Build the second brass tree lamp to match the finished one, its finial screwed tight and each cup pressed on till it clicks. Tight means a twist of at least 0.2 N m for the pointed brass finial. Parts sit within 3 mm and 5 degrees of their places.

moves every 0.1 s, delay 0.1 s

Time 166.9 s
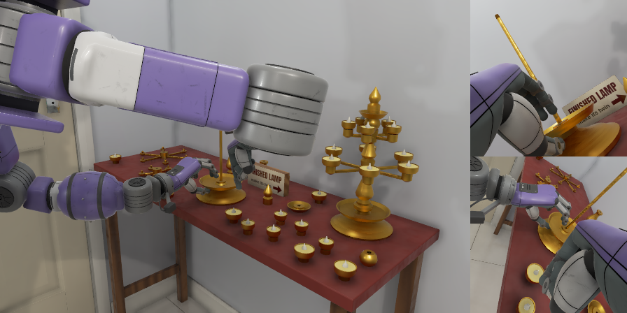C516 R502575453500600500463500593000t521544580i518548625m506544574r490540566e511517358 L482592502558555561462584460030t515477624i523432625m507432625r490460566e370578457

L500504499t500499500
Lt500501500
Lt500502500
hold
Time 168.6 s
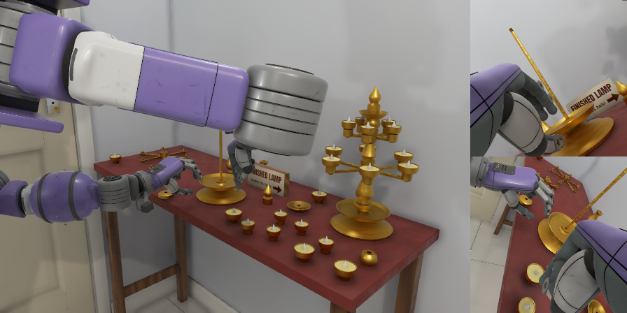C516 R502575453500600500463500593000t521544580i518548625m506544574r490540566e511517358 L471589490554562557457579455028t515475624i523432625m507432625r490460566e359579449

L488486495487501513500
L484492495487501514500
L483495495487502514500
L483496495487502513500
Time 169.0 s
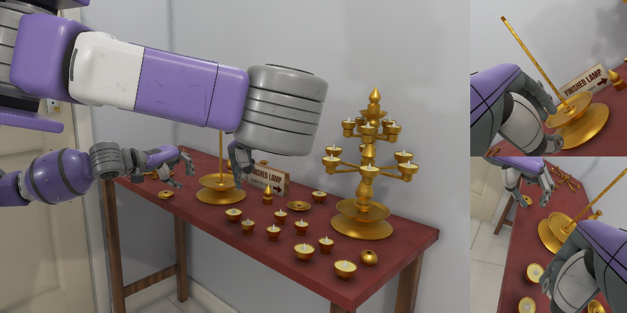C516 R502575453500600500463500593000t521544580i518548625m506544574r490540566e511517358 L465584487540581543443559443028t515475624i523432625m507432625r490460566e358578451

L482496496486501514500
L483496496487501514500e508498514
L484496496487502513500e510498515
L483496496486502513500
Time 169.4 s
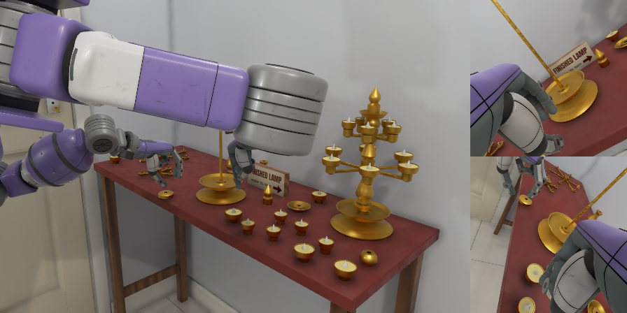C516 R502575453500600500463500593000t521544580i518548625m506544574r490540566e511517358 L457583485524594525432534435028t515475624i523432625m507432625r490460566e359578456

L482496496486501514500
L484496496487501513500
L487497497489501511500
L491498498492501508500
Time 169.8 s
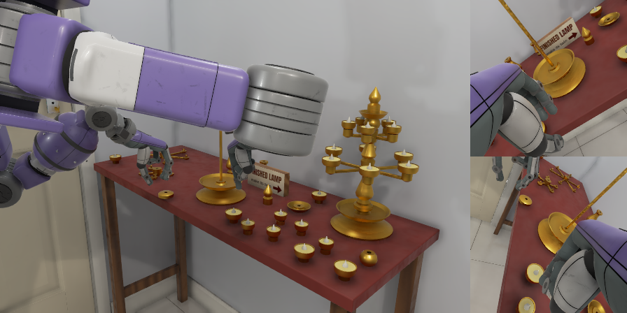C516 R502575453500600500463500593000t521544580i518548625m506544574r490540566e511517358 L449582482506600505427508433028t515475624i523432625m507432625r490460566e364577461

L495499499496500505500
hold
hold
hold
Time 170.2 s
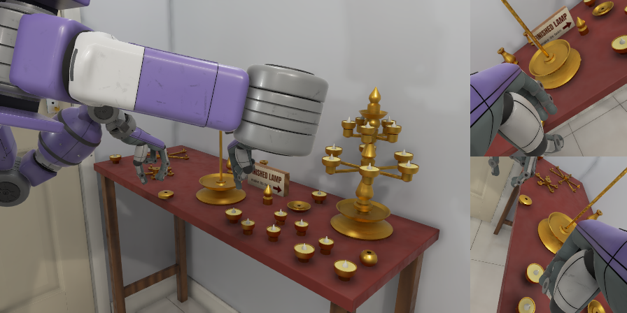C516 R502575453500600500463500593000t521544580i518548625m506544574r490540566e511517358 L447581482500600500426500433028t515475624i523432625m507432625r490460566e368577462

hold
R507500492
R515500484
R521500477e497495480 L500500500
R523500475e497493480
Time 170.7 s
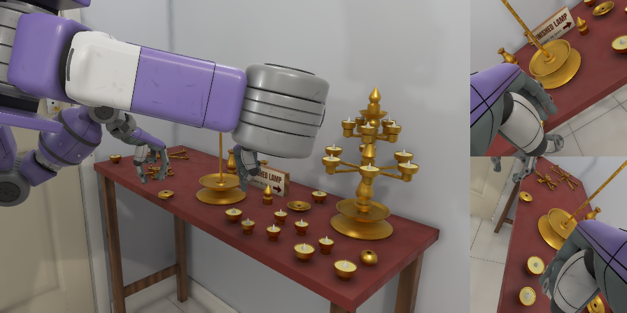C516 R506575448500600500463500593000t521544580i518548625m506544574r490540566e511517355 L447581482500600500426500433028t515475624i523432625m507432625r490460566e368577462

R520500479
R515500484
R507500492
hold
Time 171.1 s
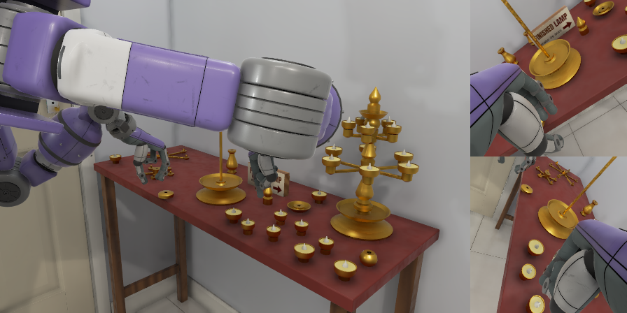C516 R514575440500600500463500593000t521544580i518548625m506544574r490540566e509515348 L447581482500600500426500432028t515475624i523432625m507432625r490460566e368577462

hold
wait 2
R500497501e499503501 L500497500
R500489501e496506499 L501490501e502492492
R501481501e493504499 L501481501500500499500e504485486
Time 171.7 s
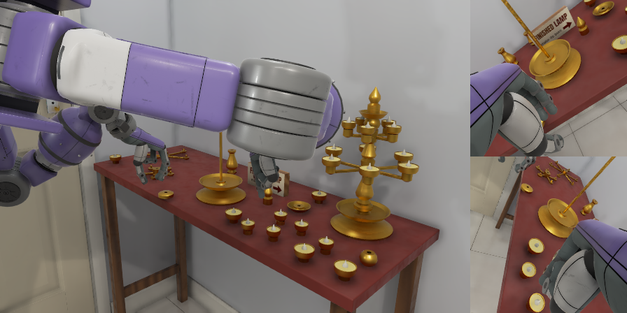C516 R514575440500600500463500593000t521544580i518548625m506544574r490540566e509515348 L447581482500600500426500432028t515475624i523432625m507432625r490460566e368577462

R501475500501500499500e492500500 L501475500e505481487
R500472500e492498501 L500472500501500500500e507479489
R500474500e492495502 L500475501e505479490
R500479500e492494504 L500479500e502479489
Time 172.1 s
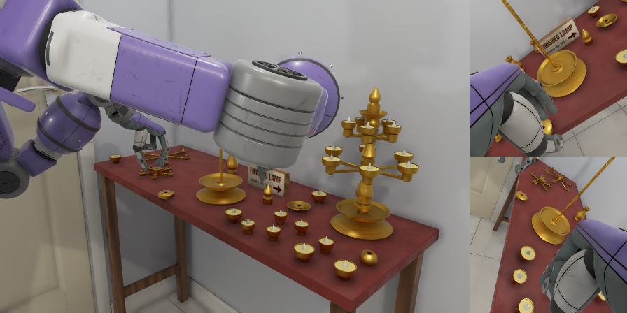C516 R514564440501600501463499593000t521544580i518548625m506544574r490540566e506516347 L447570482501600501426501433028t515475624i523432625m507432625r490460566e371569457

R499486499499500500500e491496504 L499485499e498479488
R499493499499500501500e489500505 L499492499499500500500e495481486
R499501499e492505505 L499500499499500501500e497491489
Re497505502
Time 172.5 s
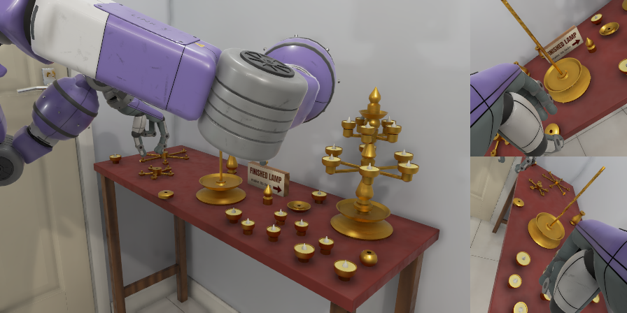C516 R514557440500600501463499593000t521544580i518548625m506544574r490540566e502514349 L447563482501600500426501433028t515475624i523432625m507432625r490460566e370560452

hold
hold
hold
B503500504
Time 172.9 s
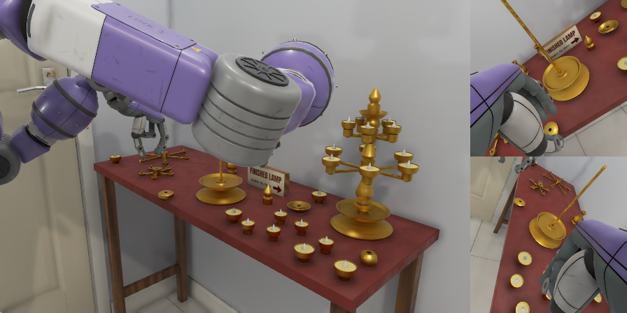C516 R514558440500600501463500593000t521544580i518548625m506544574r490540566e501515349 L447564482500600500426500433028t515475624i523432625m507432625r490460566e370560451

B514500516
B528501533
B542502549
B550502559
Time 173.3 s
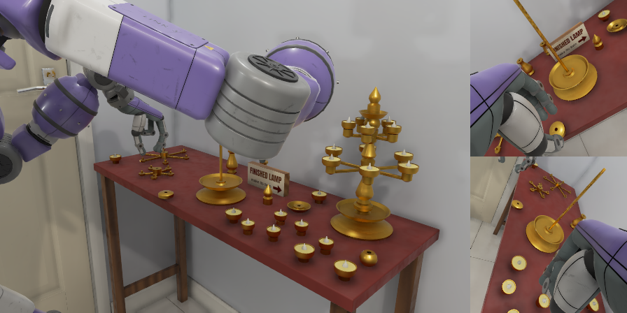C516 R515557449500600501459499591000t521544580i518548625m506544574r490540566e507515359 L446564487500600500429501429028t515475624i523432625m507432625r490460566e371560454

B553503562
B549503558
B540502547
B527501532
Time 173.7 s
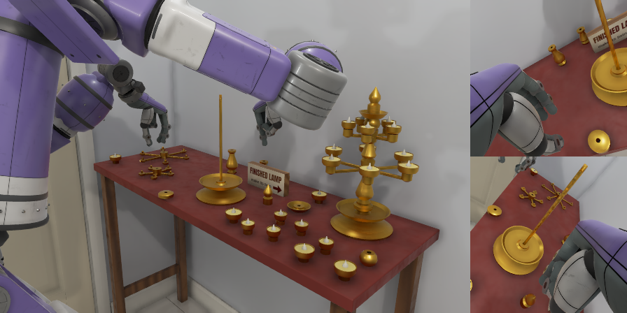C516 R518558488500600500443500582000t521544580i518548625m506544574r490540566e526515397 L444564514500600500443500418028t515475624i523432625m507432625r490460566e376560466

B512500515
hold
hold
hold
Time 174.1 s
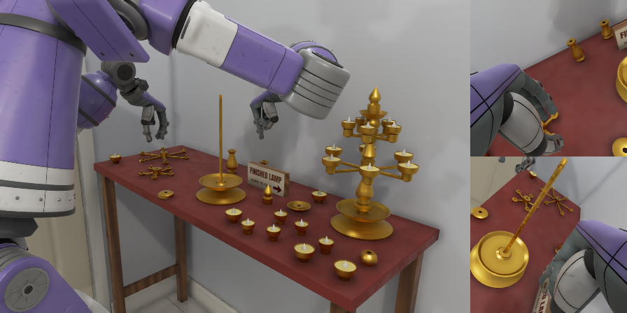C516 R518558501500600500438500579000t521544580i518548625m506544574r490540566e531515410 L441564522500600500448500414028t515475624i523432625m507432625r490460566e377560470

hold
hold
R500500500
hold
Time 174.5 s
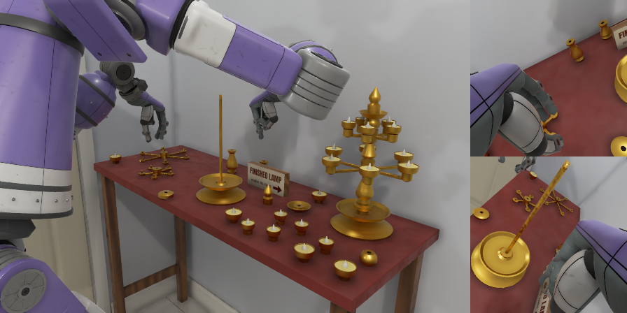C516 R517558500500600500439500579000t521544580i518548625m506544574r490540566e531515410 L441564521500600500448500415028t515475624i523432625m507432625r490460566e376560470

hold
hold
R504504498500504500500 L499507499498502497500e487499501
R507508496500508500500 L497514497496505494500e473499501
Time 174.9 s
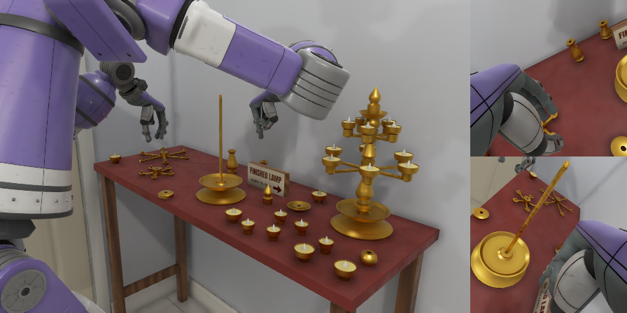C516 R517558500500600501439500579000t521544580i518548625m506544574r490540566e531515410 L441564521500600500448500414028t515475624i523432625m507432625r490460566e376560470

R511512495500512500500 L495522495493507491500e467499493
R514515494500515500500 L495528494491509488500
R517516493500517500500 L495531493490510487500
R517517492500517500500 L494531493490510487500
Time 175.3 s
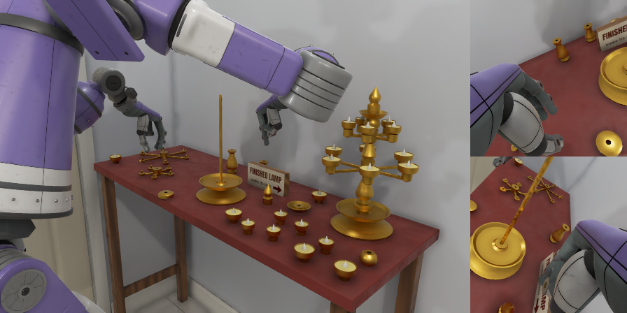C516 R522563498500600500453500588000t521544580i518548625m506544574r490540566e530516405 L440573519512599490440499420028t515475624i523432625m507432625r490460566e364559467

R517517492500517500500 L494529494490509488500
R517518492500518500500 L495527495491508490500
R516517493500517499500 L496520496493506492500
R513514494500514499500 L498513498495504495500
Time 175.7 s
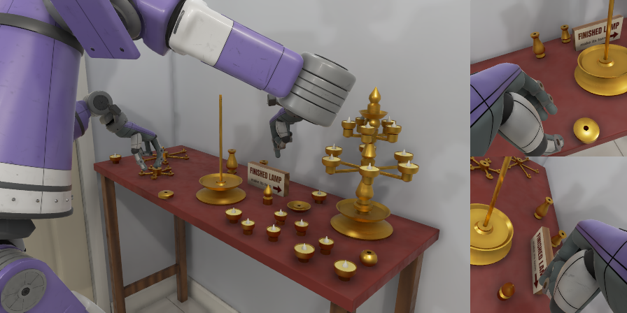C516 R529570495499600500477500597000t521544580i518548625m506544574r490540566e530516399 L438585515526593473429499430028t515475624i523432625m507432625r490460566e354557464

R509510496500510500500 L499507499
R507507497500507500500
R504503499 L500500500500500499500
hold
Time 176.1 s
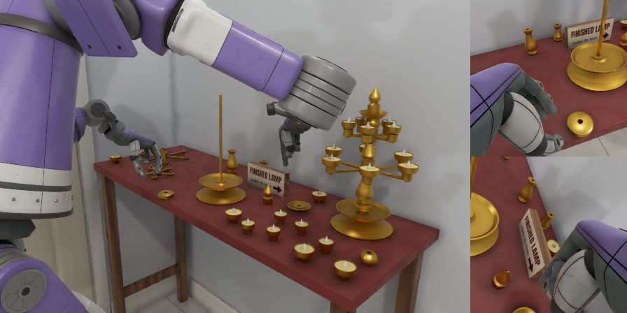C516 R534575493500600500494500600000t521544580i518548625m506544574r490540566e529517396 L438589515529590468426499432028t515475624i523432625m507432625r490460566e352557464

hold
hold
Lt500504501i500494502m499504498
Lt500515502i498482503m498516486
Lt500528501i495471501m499525466
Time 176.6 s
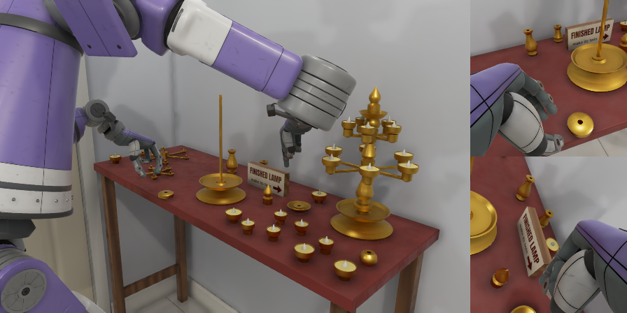C516 R534575493500600500494500600000t521544580i518548625m506544574r490540566e529517396 L438589515530590468426500432029t515475624i524431626m506432625r490460566e352557464

Lt500530499i495472498m500518461
Lt500524497i494480496m501508466
Li496490497m501502483
hold
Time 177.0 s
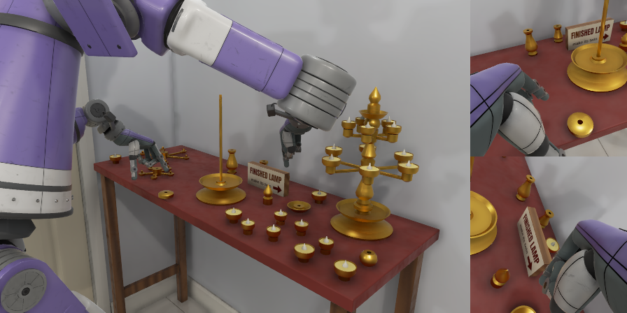C516 R534575493500600500494500600000t521544580i518548625m506544574r490540566e529517396 L438589515530590468426500432064t515507625i518398625m506456584r490460566e352557464

Lm500500496
L501501499t500493501i499502501m500499497
L506504496t500488502i499508502
L511508494t500485501i500511502
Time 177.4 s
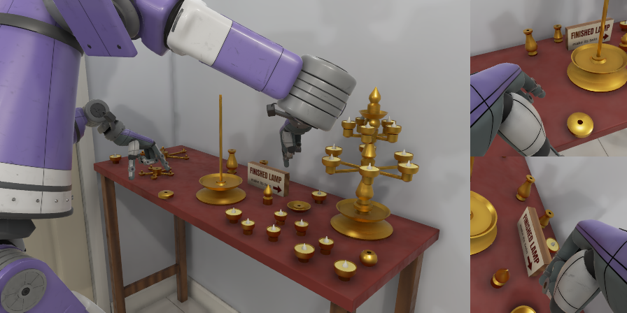C516 R534575493500600500494500600000t521544580i518548625m506544574r490540566e529517396 L438589514530590468426500432067t515508624i515395624m506456574r490460566e353557463

L514511493t500488500i500512500
L515512492t500490500
L516512491t500495500
L515511492t500494500i500505499
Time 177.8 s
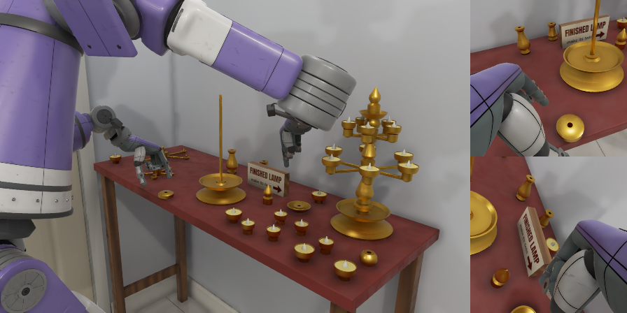C516 R534575493500600500494500600000t521544580i518548625m506544574r490540566e529517396 L444593511529590468426500432046t515494625i515411626m506456574r490460566e356558462

L513513493i500506500
L509515494i500506501
L505514496t500498500i500504500
L501512499t501487499i501514499m500500498r500500498
